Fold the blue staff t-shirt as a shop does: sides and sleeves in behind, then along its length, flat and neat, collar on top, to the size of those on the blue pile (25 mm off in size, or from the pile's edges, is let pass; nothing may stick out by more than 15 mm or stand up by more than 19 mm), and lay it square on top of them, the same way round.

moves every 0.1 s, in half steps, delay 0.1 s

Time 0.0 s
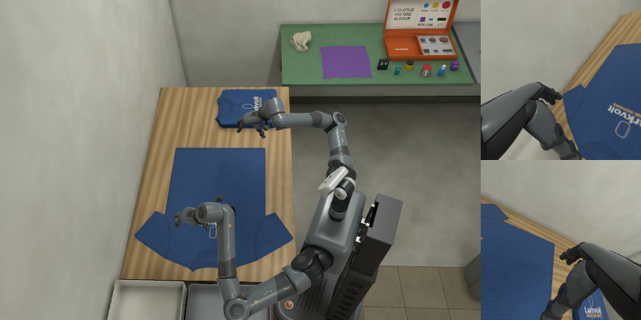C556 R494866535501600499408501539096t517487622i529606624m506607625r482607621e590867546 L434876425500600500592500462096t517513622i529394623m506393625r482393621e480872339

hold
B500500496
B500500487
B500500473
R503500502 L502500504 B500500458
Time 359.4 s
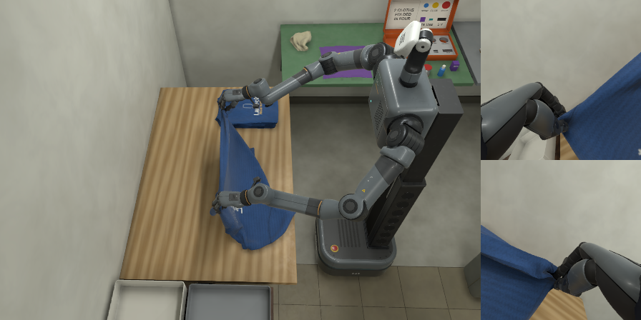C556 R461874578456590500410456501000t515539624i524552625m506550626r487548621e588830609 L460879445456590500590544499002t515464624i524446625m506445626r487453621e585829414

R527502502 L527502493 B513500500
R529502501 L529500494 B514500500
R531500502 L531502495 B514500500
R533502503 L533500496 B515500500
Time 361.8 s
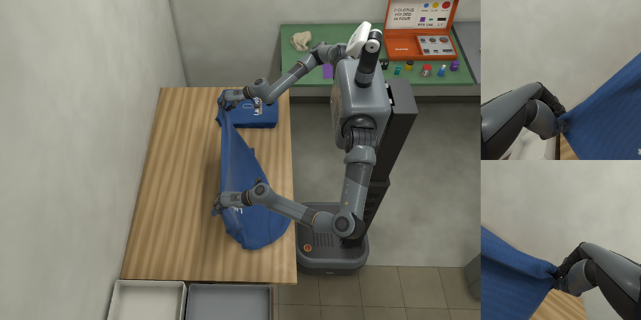C556 R462874578456590500410456501000t515539624i524552625m506550626r487548621e579832628 L462879445456590501590544499002t515464624i524446625m506445626r487453621e577825397

R522502502 L522500494 B511500500
R520500502 L521502496 B510500500
R517500503 L519504495 B508500500
R517502503 L515502495 B507500500
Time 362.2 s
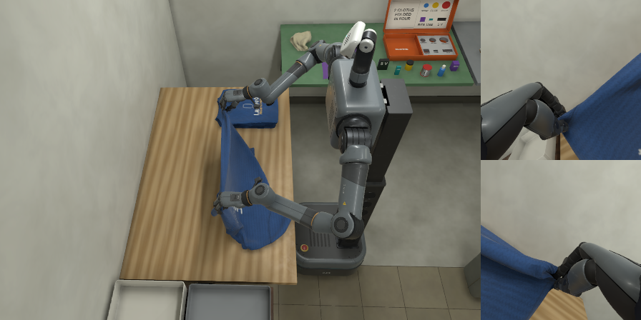C556 R462874578456590500410456501000t515539624i524552625m506550626r487548621e578830630 L462879445456590501590544499002t515464624i524446625m506445626r487453621e576824396

R515500502 L514500497 B506500500
R512502503 L512500496 B505500500
R508502502 L509502493 B504500500
R506502501 L505502496 B504500500
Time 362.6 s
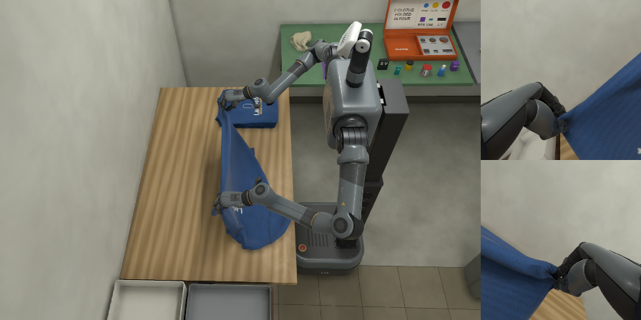C556 R463874578456590500410456501000t515539624i524552625m506550626r487548621e578830630 L462879445456590501590544499002t515464624i524446625m506445626r487453621e576824395

L502500497
L502500497
R501500503
hold
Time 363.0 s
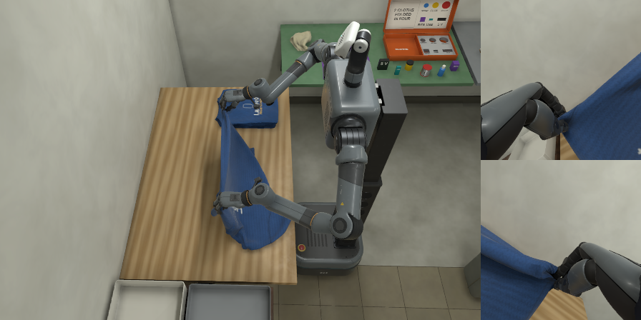C556 R462874578456590500410456501000t515539624i524552625m506550626r487548621e577830631 L462879445456590501590544499002t515464624i524446625m506445626r487453621e576824395

hold
hold
hold
R500500500500500500500 L500500500500500500500
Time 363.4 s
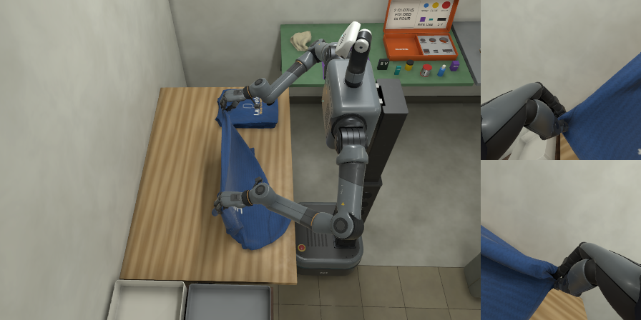C556 R463874578456590500410456501000t515539624i524552625m506550626r487548621e578830631 L462879445456590501590544499002t515464624i524446625m506445626r487453621e576824395

hold
hold
hold
hold
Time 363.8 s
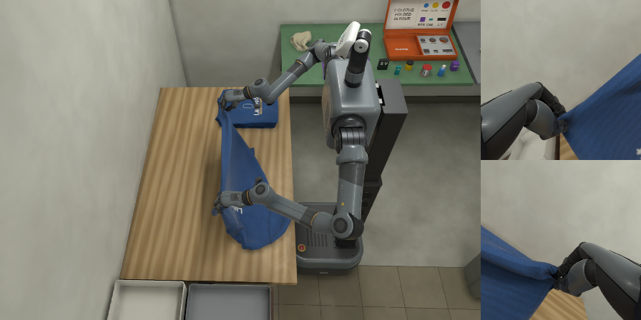C556 R463874578456590500410456501000t515539624i524552625m506550626r487548621e578830631 L462878446456590501590544499002t515464624i524446625m506445626r487453621e576824395

Re498504503 Le498502496
R499500502e496506507 Le497504493
Re496508507 L499500497e498506492
Re496510507 Le498506492
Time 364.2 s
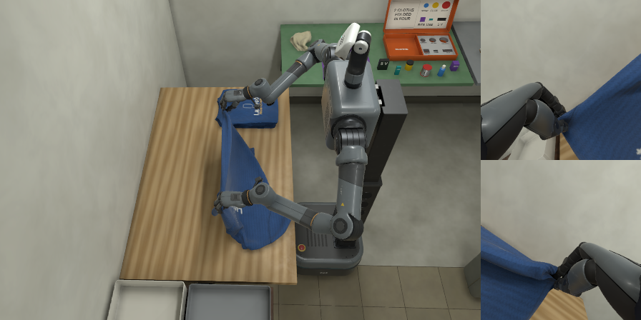C556 R463874578456590500410456501000t515539624i524552625m506550626r487548621e577831631 L462879446456590501590544499002t515464624i524446625m506445626r487453621e576824394

Re495512509 Le496506491
Re494512510 Le496506491
Re494514510 Le497508489
Re493516512 Le497508489
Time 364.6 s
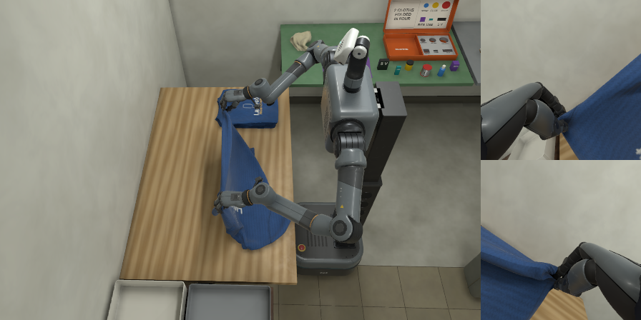C556 R463874578456590500410456501000t515539624i524552625m506550626r487548621e576833633 L462879446456590501590544499002t514464624i524446625m506445626r487453621e575826392

R501500503e493516512 L500498496e496508488
Re493516512 Le496508488
Re493516512 Le496508491
Re494516510 Le496508491
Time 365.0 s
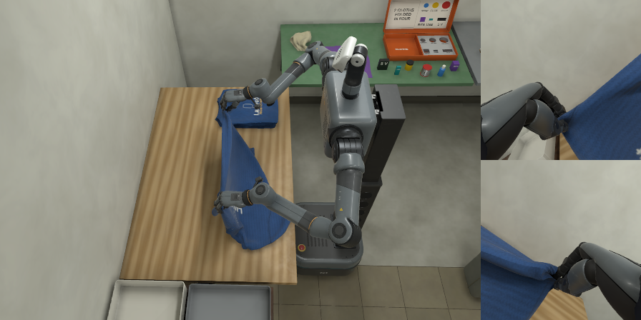C556 R462874578456590500410456501000t515539624i524552625m506550626r487548621e575837635 L462879446456590501590544499002t514464624i524446625m506445626r487453621e574828390

R500500500e494516510 Le496506491
Re494516510 L499500497e495506492
Re495516509 L499500497e497506493
R501498503e495514509 Le499504495
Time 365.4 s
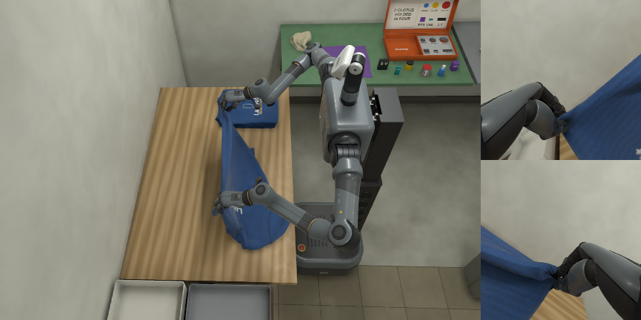C556 R462874578456590500410456501000t515539624i524552625m506550626r487548621e574841637 L462878446456590501590544499002t514464624i524446625m506445626r487453621e573829388

Re495516509 L499500497e499504495
R501500503e493516508 Le499502495
Re493516508 Le499502497
R499500502e494514506 L500500496e501500498
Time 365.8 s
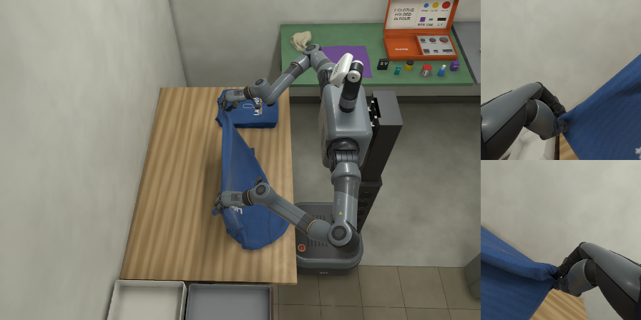C556 R463874578456590500410456501000t515539624i524552625m506550626r487548621e573844639 L462879446456590501590544499002t514464624i524446625m506445626r487453621e573831387

Re495512504 Le501498498
Re496510502 Le500498500
Re498508503 Le500500500
Re498506503 L499502497498500499500e500500500
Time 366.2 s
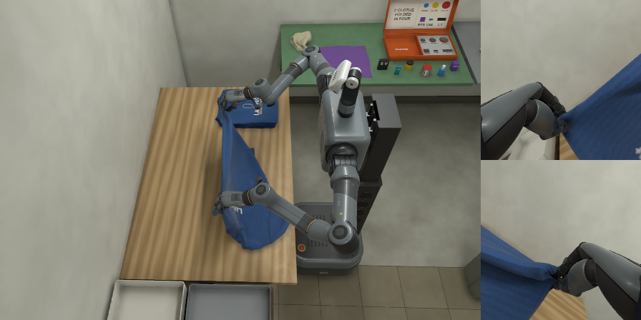C556 R463874578456590500410456501000t515539624i524552625m506550626r487548621e572847640 L462879446456590501590544499002t514464624i524446625m506445626r487453621e573830387

R499502502
L498500496
hold
hold
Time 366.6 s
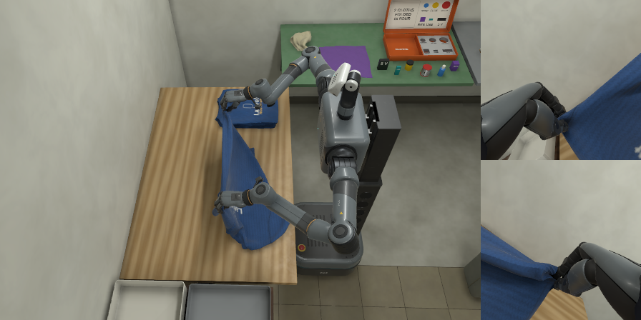C556 R463874578456590500410456501000t515539624i524552625m506550626r487548621e571848640 L462879446456590501590544499002t514464624i524446625m506445626r487453621e573830387

hold
hold
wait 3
R492492498501500498500 L492494481
R487482490500500496500 L487486467499498497500
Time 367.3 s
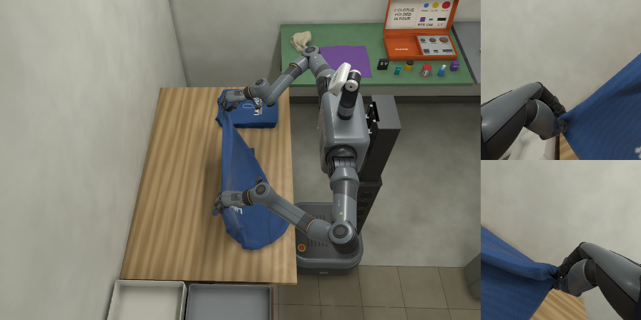C556 R463874578456590500410456501000t515539624i524552625m506550626r487548621e571848640 L462879446456590501590544499002t514464624i524446625m506445626r487453621e573830387

R485478479500500496500 L483480462500498496500
R483476474500500496500 L482478464501500494500
R480472472501500494500 L480476460500498493500e502438513
R480470467501500494500 L478476459499498495500e500436516
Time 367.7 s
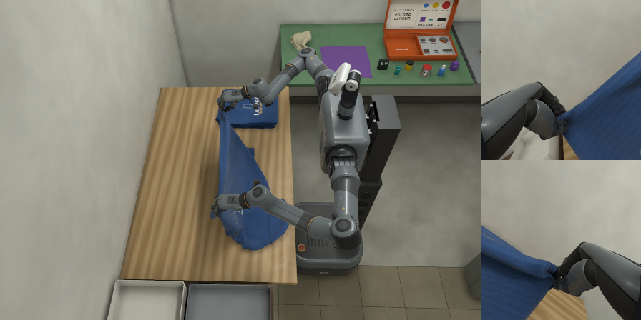C556 R460869573458591500409458501000t515539624i524552625m506550626r487548621e565849639 L459875439459591501591541499002t514464624i524446625m506445626r487453621e574821388

R478468463501500494500 L477474456499498495500
R478470463500500493500 L477472453499498495500
R479470462501500491500 L477476453500498493500
R479470462501500494500 L477478453500498493500
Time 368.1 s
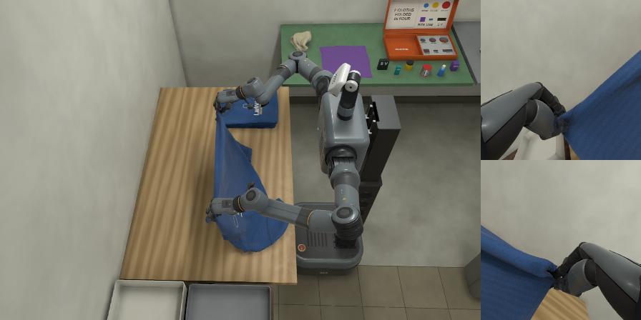C556 R456863565463593500407463501000t515539624i524552625m506550626r487548621e552850634 L455869431463593501593537499002t514464624i524446625m506445626r487453621e574810391

R479470462500500496500 L478482454
R479474464 L479482457
R481474465 L481484458
R482476468 L481486461
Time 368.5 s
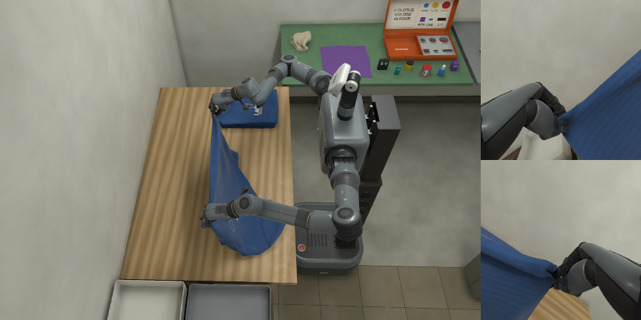C556 R451857557466594500406466501000t515539624i524552625m506550626r487548621e541850627 L451865423466594501594534500002t514465624i524446625m506445626r487453621e573811391

R482478468 L483488462
R483480469 L485490463
R486482473 L485492467
R487484478 L487494471
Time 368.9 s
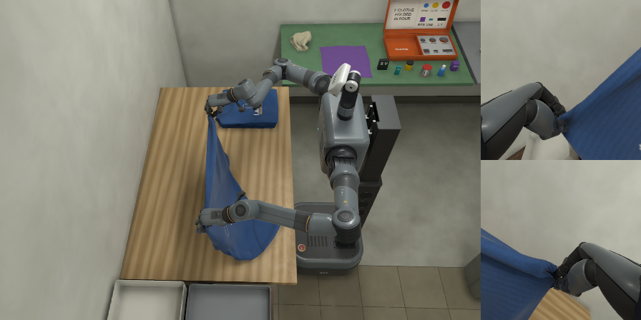C556 R448852549466594500406466501000t515539624i524552625m506550626r487548621e533849621 L447862416466594501594534500002t514465624i524446625m506445626r487453621e573814390

R490488482 L489496475
R492490486 L492498479
R495494492
L498500492
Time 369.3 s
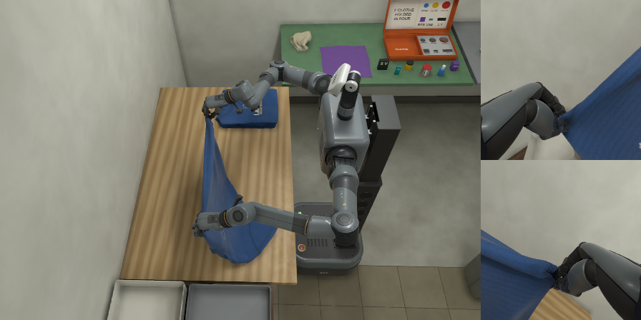C556 R446849545466594500406466501000t515539624i524552625m506550626r487548621e529848617 L445862412466594500594534500002t514465624i524446625m506445626r487453621e572817389

R499500502
hold
hold
hold
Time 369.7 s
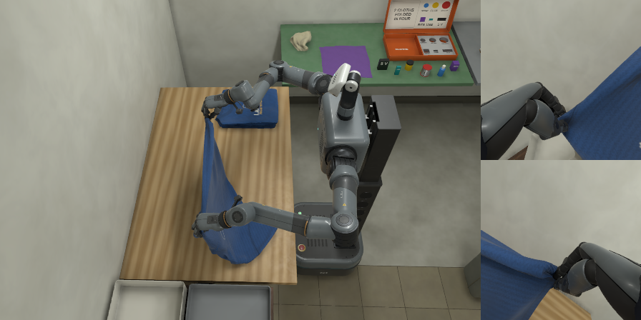C556 R445849545466594500406466501000t515539624i524552625m506550626r487548621e528848617 L445861411465594500594535500002t514465624i524446625m506445626r487453621e572818389

hold
hold
hold
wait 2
R499496502e501490503 L501496494
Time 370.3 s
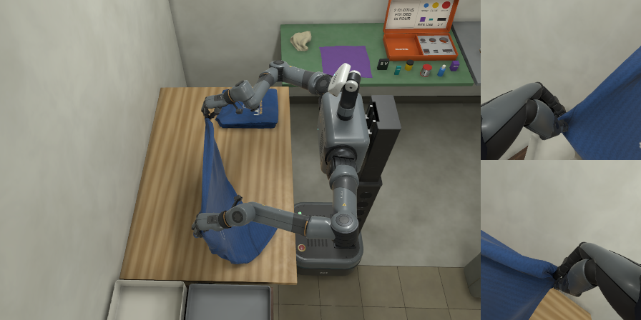C556 R445849545466594500406466501000t515539624i524552625m506550626r487548621e528848617 L445861411465594500594535500002t514465624i524446625m506445626r487453621e572818389

R499486502e501480503 L501486494e500486500
R501474503e501470503 L500474496e500478500
R501464503e500464500 L500464496e500468500
R499454502e498458499 L500454496e500456500
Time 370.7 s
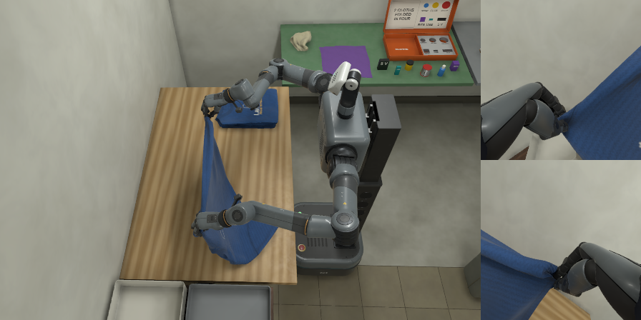C556 R445846545466594500406466501000t515539624i524552625m506550626r487548621e528844617 L445858411466594500594534500002t514465624i524446625m506445626r487453621e572815389

R499444502e497452498 L501448494e499450502
R499450502e498454499 L499452495e500454500
R501454503e500456500 L499456495e500456500
R499458502e500458500 L500456496e500456500
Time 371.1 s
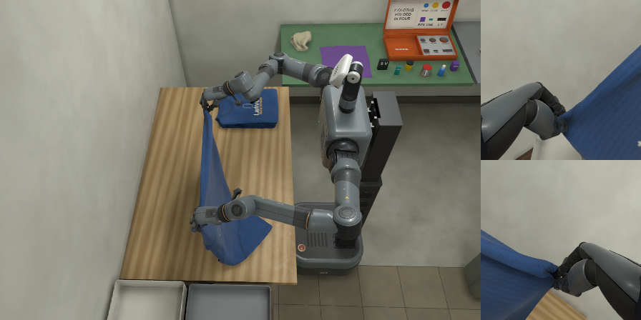C556 R445835545466594500406466501000t515539624i524552625m506550626r487548621e528834617 L445848411466594500594534500002t514464624i524446625m506445626r487453621e572805389

R499458502e500456500 L501458494e500458500
R499458502e500456500 L501458494e500458500
R499456502e500456500 L499456495e500458500
R499460502e500458500 L500460496e498460499
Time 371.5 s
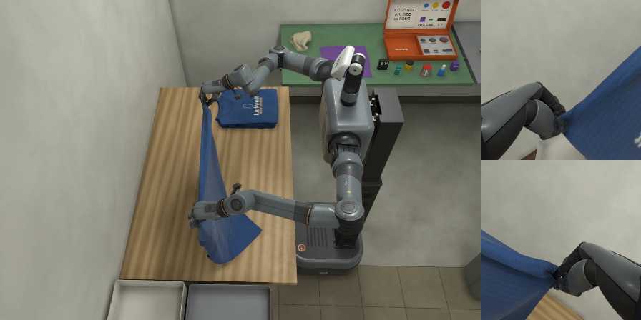C556 R445826545466594500406466501000t515539624i524552625m506550626r487548621e528825617 L445838411466594500594534500002t514464624i524446625m506445626r487453621e572795389

R501458503e500456500 L500458496e500458500
R501458503e500458500 L500458496e500456500
R499454502e500456500 L499454495e500456500
R499456502e500456500 L500456496e500456500
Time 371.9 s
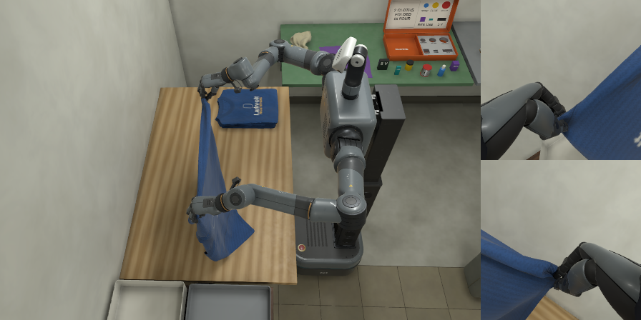C556 R445817545466594500406466501000t515539624i524552625m506550626r487548621e528816617 L445829411466594500594534500002t514464624i524446625m506445626r487453621e572786389

R499458502e500456500 L501460494e500458500
R499458502e500458500 L501460494e500458500
R501458503e500458500 L499458495e498460499
R501464503e502460501 L499464495e498462499
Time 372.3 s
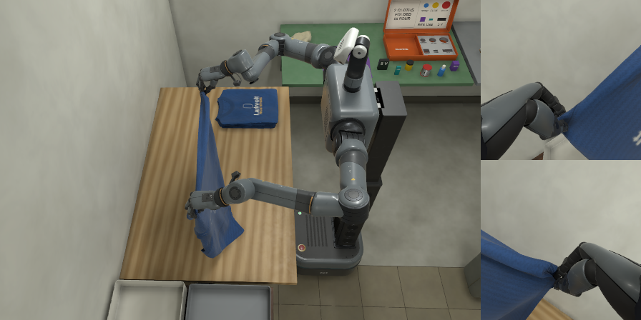C556 R445807545466594500406466501000t515539624i524552625m506550626r487548621e528806617 L445820411466594500594534500002t514464624i524446625m506445626r487453621e572776389

R499474502e503466502 L500474496e498470499
R499488502e502480501 L500488496
hold
R499500502
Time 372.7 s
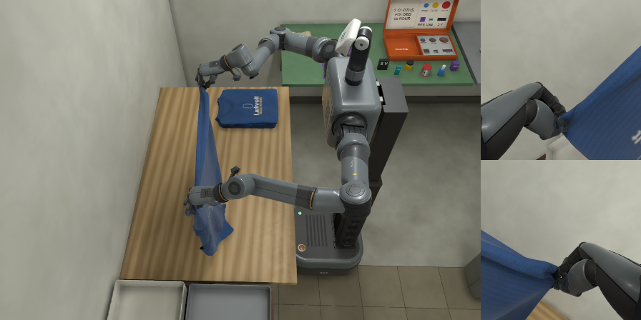C556 R445802545466594500406466501000t515539624i524552625m506550626r487548621e528799617 L445814411466594500594534500002t514464624i524446625m506445626r487453621e572770389

hold
hold
hold
hold
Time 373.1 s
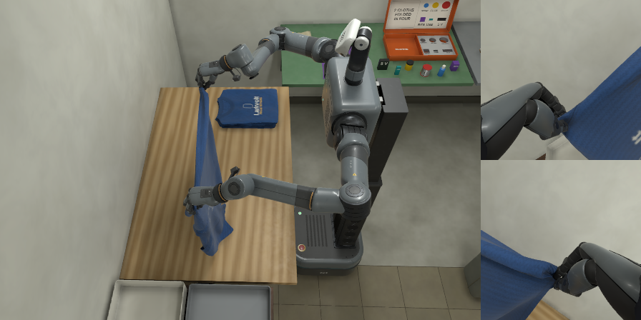C556 R445802545466594500406466501000t515539624i524552625m506550626r487548621e529800617 L445814411466594500594534500002t514464624i524446625m506445626r487453621e572771389

hold
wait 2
R507488500502500501500 L508492491
R514474497501500503500 L515482490499500497500
R522464494500500504500 L520476491
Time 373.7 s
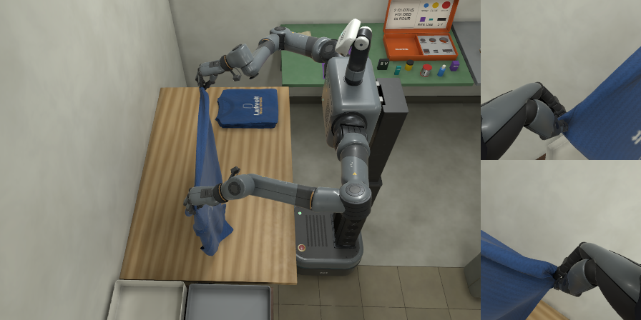C556 R446801544466594500406466500000t515539624i524552625m506550626r487548621e528799617 L445814411466594500594534500002t514464624i524446625m506445626r487453621e573768390

R526458495501500505500 L524474491499500497500
R527456493501500505500 L528470489499500497500
R527452493501500505500 L527466486500498496500
R529450490500500507500 L526466483500498496500e521440543
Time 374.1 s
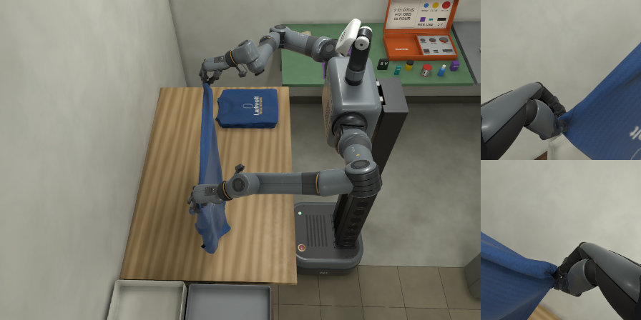C556 R451793543462593500407462501000t515539624i524552625m506550626r487548621e528797617 L450808410467595500595533499002t514464624i524446625m506445626r487453621e575749398

R529450490500500507500 L528466484e524456533
R529450490501500505500 L530466485499500497500e529472522
R531448491501500505500 L529466487499500495500e530488509
R528454491501500505500 L528470489e529498501
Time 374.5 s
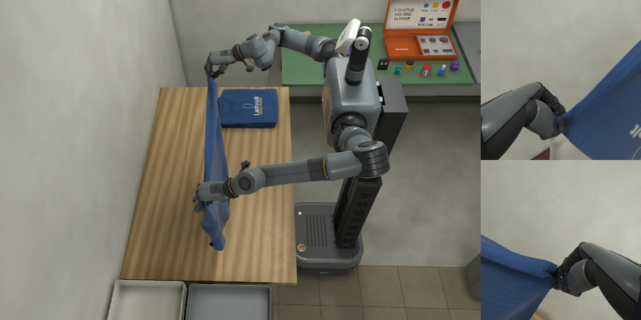C556 R457782540457590500410457500000t515539624i524552625m506550626r487548621e526793616 L456801408469595500595531499002t514464624i524446625m506445626r487453621e581739405

R526458492501500505500 L525472489499500497500e527500502
R521462492500500504500 L521476489499500497500e522500502
R516470496501500503500 L517480491
R508482498 L509488493499500497500
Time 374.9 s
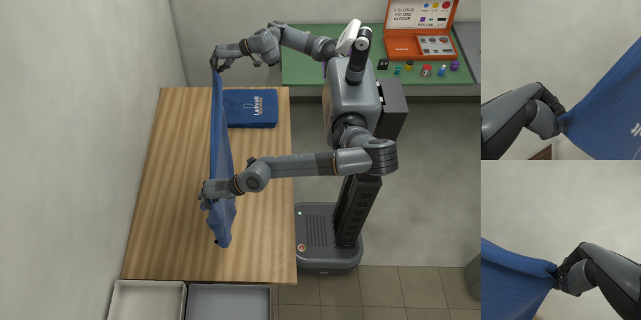C556 R462773538454589500411454500000t515539624i524552625m506550626r487548621e524789614 L461795406471596500596529499002t514465624i524446625m506445626r487453621e586738406

L503496495
hold
hold
hold
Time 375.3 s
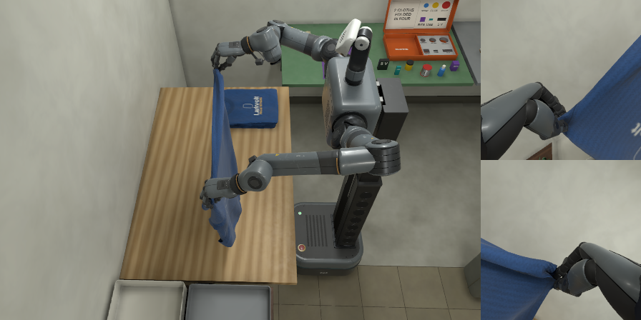C556 R463771538453588501412453500000t515539624i524552625m506550626r487548621e524788614 L462793406472596500596528499002t514465624i524446625m506445626r487453621e588738405

hold
B498500500
B490500500
B478500500
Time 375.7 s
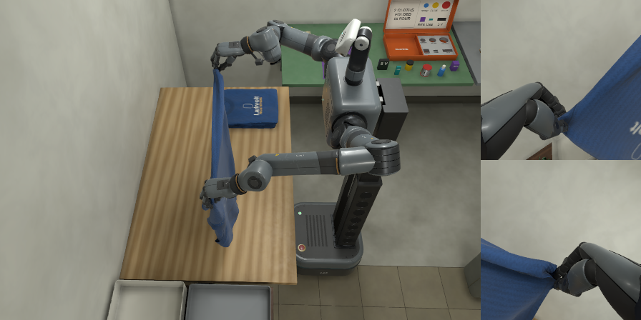C556 R463771538453588501412453500000t515539624i524552625m506550626r487548621e524788614 L462794406473596500596527499002t514465624i524446625m506445626r487453621e588738405

B466500500
B455500500
B446500500
B440500500
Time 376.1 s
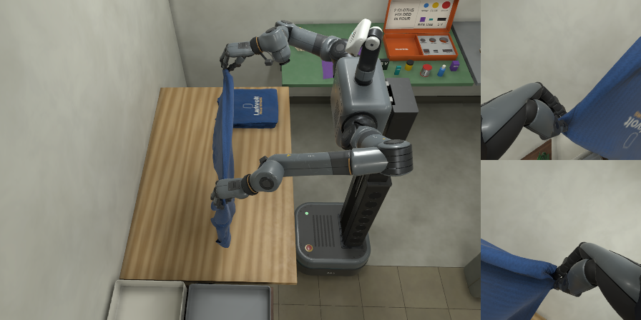C556 R475772537454589501411454500000t515539624i524552625m506550626r487548621e537788613 L474794405473596500596527499002t514464624i524446625m506445626r487453621e601738405

B437500500
B435500500
B437500499
B440500499
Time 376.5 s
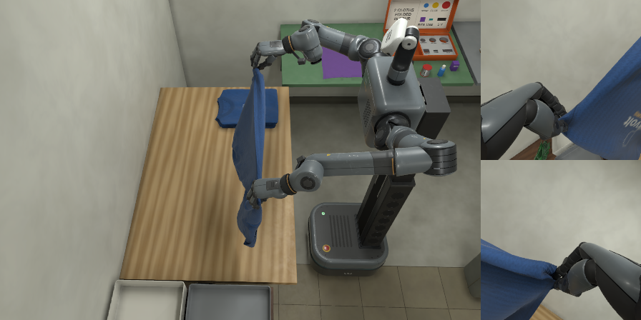C556 R504771537453588501412453500000t515539624i524552625m506550626r487548621e564788613 L503793405472596500596528499002t514464624i524446625m506445626r487453621e628738404

B446500499
B454500500
B464500500
B475500500
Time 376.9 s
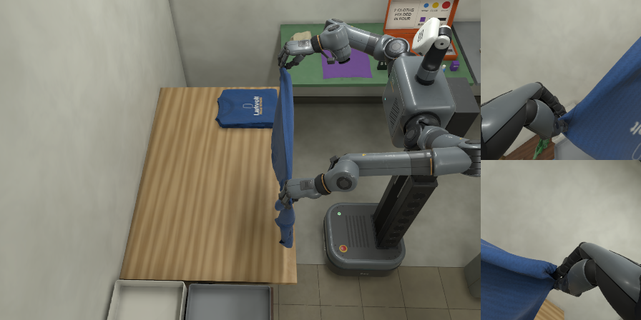C556 R529771536453588501412453500000t515539624i524552625m506550626r487548621e588788612 L528793404472596500596528499002t514464624i524446625m506445626r487453621e652738404

B487500500
hold
hold
R492502502
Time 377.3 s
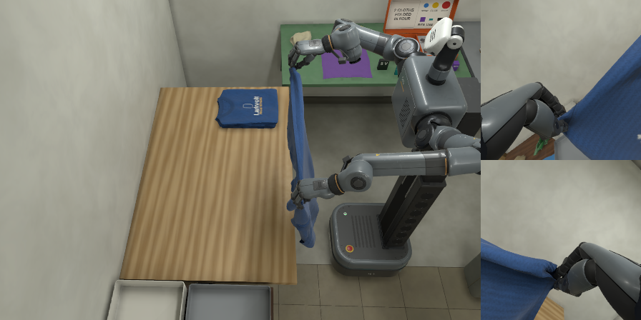C556 R536771536453588501412453500000t515539624i524552625m506550626r487548621e595788612 L535793404472596500596528499002t514464624i524446625m506445626r487453621e659738403

hold
hold
hold
hold
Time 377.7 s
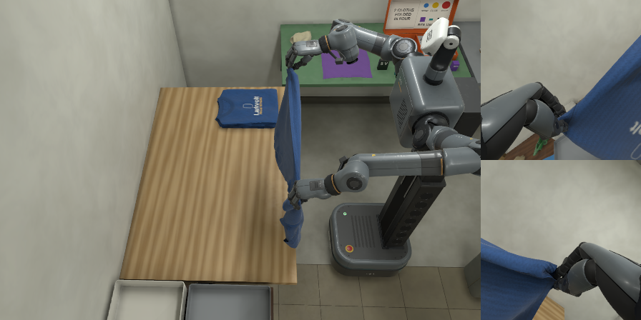C556 R534771536453588501412453500000t515539624i524552625m506550626r487548621e595788612 L533794404473596500596527499002t514464624i524446625m506445626r487453621e659738403

hold
hold
R497500501 L497500501
hold
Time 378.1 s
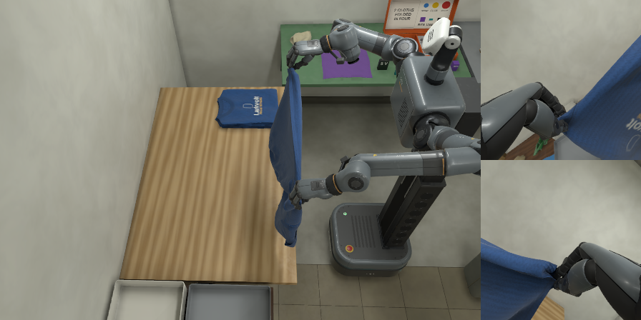C556 R535771536453588501412453500000t515539624i524552625m506550626r487548621e595788612 L533794404473596500596527499002t514464624i524446625m506445626r487453621e659738403

hold
hold
hold
hold
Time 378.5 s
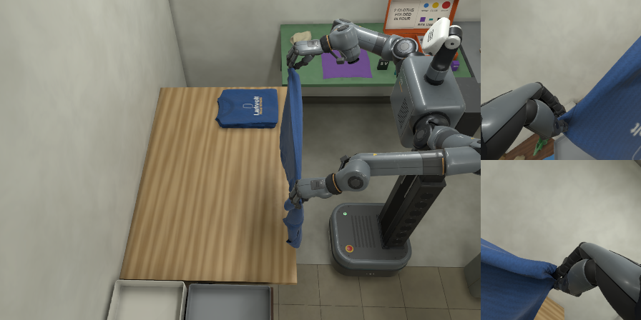C556 R535771536453588501412453500000t515539624i524552625m506550626r487548621e595788612 L534793404473596500596527499002t514464624i524446625m506445626r487453621e659738403

hold
hold
hold
hold
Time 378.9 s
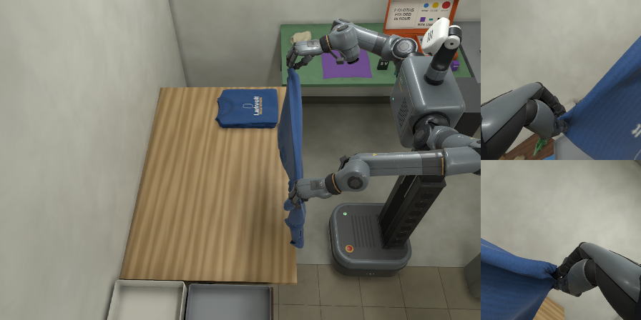C556 R535771536453588501412453500000t515539624i524552625m506550626r487548621e595788612 L533794404473596500596527499002t514464624i524446625m506445626r487453621e659738403

hold
hold
hold
hold
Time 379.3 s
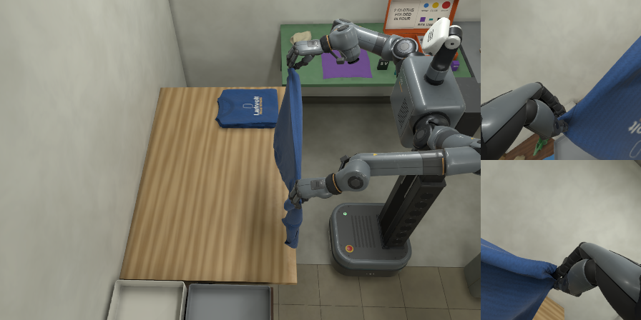C556 R535771536453588501412453500000t515539624i524552625m506550626r487548621e595788612 L533793404473596500596527499002t514464624i524446625m506445626r487453621e659738403

hold
hold
hold
hold
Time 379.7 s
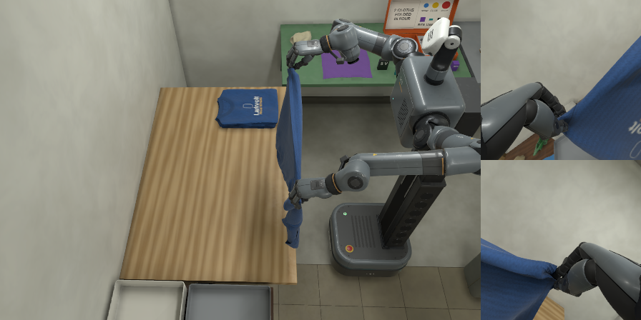C556 R535771536453588501412453500000t515539624i524552625m506550626r487548621e595788612 L533793404473596500596527499002t514464624i524446625m506445626r487453621e659738403

hold
hold
hold
hold
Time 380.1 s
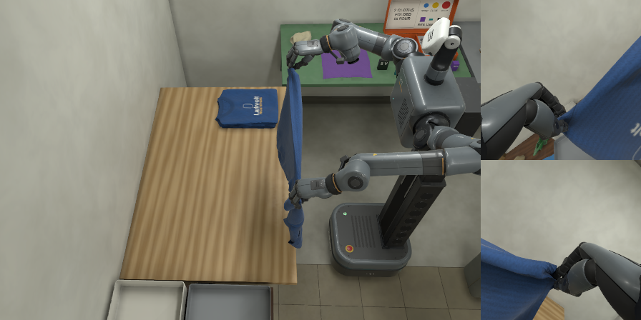C556 R535771536453588501412453500000t515539624i524552625m506550626r487548621e595788612 L533793404473596500596527499002t514464624i524446625m506445626r487453621e659738403

hold
hold
hold
hold
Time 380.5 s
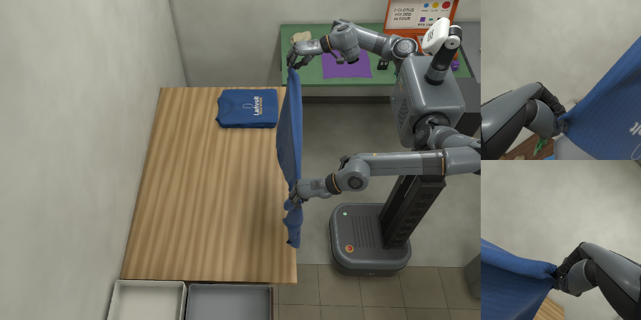C556 R535771536453588501412453500000t515539624i524552625m506550626r487548621e595788612 L533793404473596500596527499002t514464624i524446625m506445626r487453621e659738403

hold
hold
hold
hold
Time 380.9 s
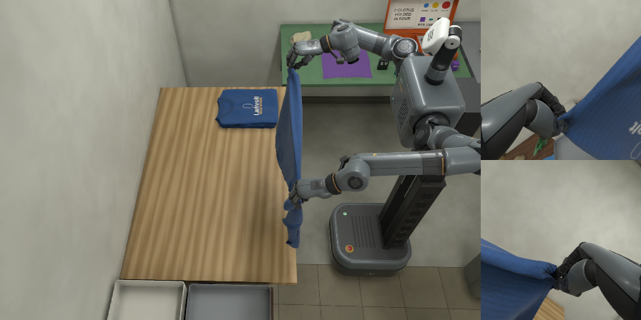C556 R535771536453588501412453500000t515539624i524552625m506550626r487548621e595788612 L533793404473596500596527499002t514464624i524446625m506445626r487453621e659738403

hold
hold
hold
hold
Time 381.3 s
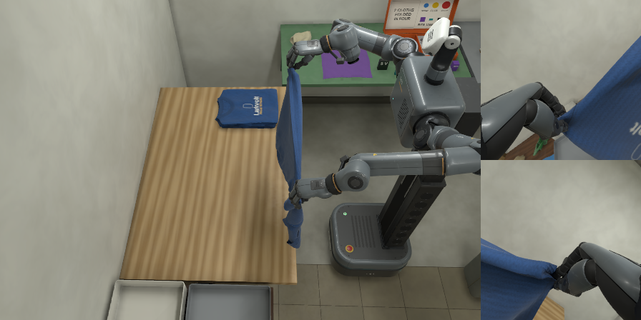C556 R535771536453588501412453500000t515539624i524552625m506550626r487548621e595788612 L533793404473596500596527499002t514464624i524446625m506445626r487453621e659738403

hold
hold
R500508500 L500508496
R500518500 L501516494
R497524501499500497500 L500520493
